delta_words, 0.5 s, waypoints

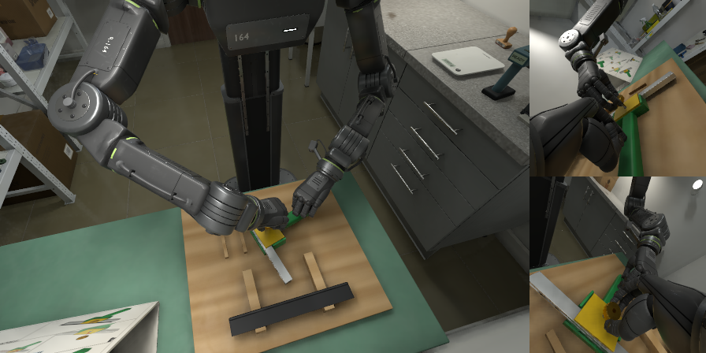R -3 548 288, 0 100 0, 84 0 54, 20, tips 13 23 104, 21 56 105, 5 54 105, -9 36 47, -18 36 43. L 65 572 330, -26 93 -27, 64 37 67, 0, tips 18 -37 68, 15 -37 103, 5 -36 62, -9 -34 56, -19 -33 51. Base. Camera 613, -2 79 61, 100 2 0

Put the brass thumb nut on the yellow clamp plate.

R down 4 near 2 close 15t502516495i497490497m501494498r500500500l500500500 L right 2 down 14 away 2 tipaway 1 tipright 1t500500500i502508495m501500500r500500500l501500501 B500500500
